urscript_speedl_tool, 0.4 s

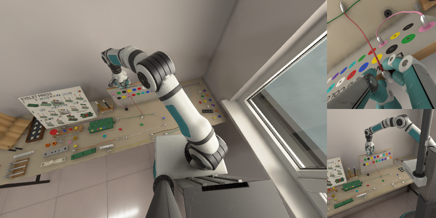R -296 640 551, -1 100 3, -27 -4 96, 38, tips 0 28 100, 15 -5 147, 16 22 147, -16 22 147, -15 -5 147. Base. Camera 917, 0 88 48, 100 0 0

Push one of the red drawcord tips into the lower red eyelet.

speedl(in_tool([0.002, -0.003, 0.006, -0.22, -0.01, 0.00]), a=5)
rq_move(193)
set_thumb([0.000, 0.000, 0.000])
set_index([0.000, 0.000, 0.000])
set_middle([0.000, 0.000, 0.000])
set_ring([0.000, 0.000, 0.000])
set_little([0.000, 0.000, 0.000])
set_base([0.000, 0.000, 0.000])
